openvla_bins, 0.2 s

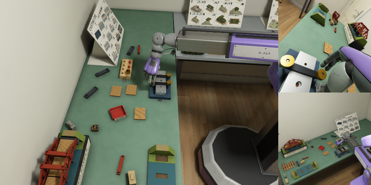R 80 -66 1259, -2 66 75, -33 70 -63, 36, tips 14 22 122, 24 73 123, 7 73 123, -9 31 78, -18 32 70. Base. Camera 975, 2 -66 -75

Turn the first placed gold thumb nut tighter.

127 128 127 127 132 131 82 129 132 128 128 126 128 128 124 128 128 128 128 128 128 128 128 128 128
